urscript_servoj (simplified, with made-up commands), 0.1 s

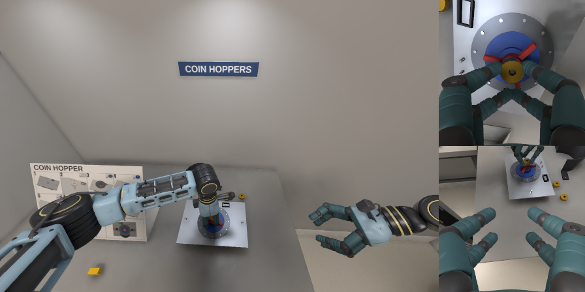R joints -46 41 52 130 112 -89 21, 287 -304 226, 20 76 -62, 97 -26 0, 38, tips 19 -27 131, 19 27 131, -19 27 131, -19 -27 131. L joints 67 17 -86 94 68 -88 82, 420 -8 96, 1 -1 -100, -100 -9 0, 20, tips 20 18 130, 19 -18 130, -19 -5 126, -19 5 126. Torso joints 812. Base. Camera 138 -16 663, 77 -8 -63, -11 -99 0
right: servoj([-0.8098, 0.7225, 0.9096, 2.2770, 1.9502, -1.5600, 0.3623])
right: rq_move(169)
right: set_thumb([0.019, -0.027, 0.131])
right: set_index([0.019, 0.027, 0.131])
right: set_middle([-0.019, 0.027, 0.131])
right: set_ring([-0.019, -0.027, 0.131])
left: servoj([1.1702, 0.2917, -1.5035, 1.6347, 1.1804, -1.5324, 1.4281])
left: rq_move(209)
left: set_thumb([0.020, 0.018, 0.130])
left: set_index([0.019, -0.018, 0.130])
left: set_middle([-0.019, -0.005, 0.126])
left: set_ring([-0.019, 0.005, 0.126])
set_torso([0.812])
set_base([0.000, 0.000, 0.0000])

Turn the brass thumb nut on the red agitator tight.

right: servoj([-0.8098, 0.7236, 0.9082, 2.2813, 1.9486, -1.5573, 0.3665])
right: set_thumb([0.019, -0.026, 0.131])
right: set_middle([-0.019, 0.028, 0.131])
right: set_ring([-0.019, -0.028, 0.130])
left: servoj([1.1864, 0.3014, -1.5183, 1.6262, 1.1972, -1.5208, 1.2064])
left: rq_move(243)
left: set_thumb([0.018, -0.006, 0.119])
left: set_index([0.020, 0.016, 0.110])
left: set_middle([-0.019, 0.016, 0.112])
left: set_ring([-0.019, -0.015, 0.112])
set_base([0.000, 0.000, -0.0002])
